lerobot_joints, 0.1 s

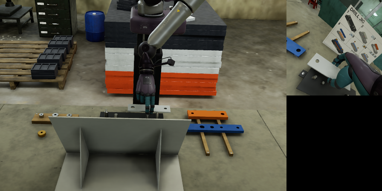R joints -36 75 -48 106 -41 -41 77, 567 -13 99, 0 0 -100, 100 0 0, 45, tips 15 17 124, 23 76 126, 6 76 125, -10 43 56, -22 42 51. Torso joints 862. Base. Camera 1648 -75 771, -87 3 -49, 1 100 4
{"j1.pos": -35.5, "j2.pos": 74.9, "j3.pos": -48.2, "j4.pos": 106.3, "j5.pos": -41.0, "j6.pos": -41.4, "j7.pos": 76.7, "grip.pos": 47, "thumb_x.pos": 15.1, "thumb_y.pos": 16.6, "thumb_z.pos": 124.4, "index_x.pos": 23.2, "index_y.pos": 76.4, "index_z.pos": 125.7, "middle_x.pos": 5.7, "middle_y.pos": 76.5, "middle_z.pos": 125.4, "ring_x.pos": -9.8, "ring_y.pos": 43.0, "ring_z.pos": 55.9, "little_x.pos": -21.8, "little_y.pos": 41.8, "little_z.pos": 51.1, "t1.pos": 862.2, "forward.pos": 0.0, "left.pos": 0.0, "turn_left.pos": 0.0}

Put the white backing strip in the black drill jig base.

{"j1.pos": -29.5, "j2.pos": 78.0, "j3.pos": -50.5, "j4.pos": 109.3, "j5.pos": -40.1, "j6.pos": -50.5, "j7.pos": 71.6, "grip.pos": 31, "thumb_x.pos": 16.2, "thumb_y.pos": 36.2, "thumb_z.pos": 121.3, "index_x.pos": 22.4, "index_y.pos": 66.7, "index_z.pos": 124.3, "middle_x.pos": 5.5, "middle_y.pos": 66.7, "middle_z.pos": 123.1, "ring_x.pos": -9.9, "ring_y.pos": 43.2, "ring_z.pos": 55.6, "little_x.pos": -21.1, "little_y.pos": 41.0, "little_z.pos": 51.0, "t1.pos": 861.8, "forward.pos": 0.0, "left.pos": 0.1, "turn_left.pos": 0.0}
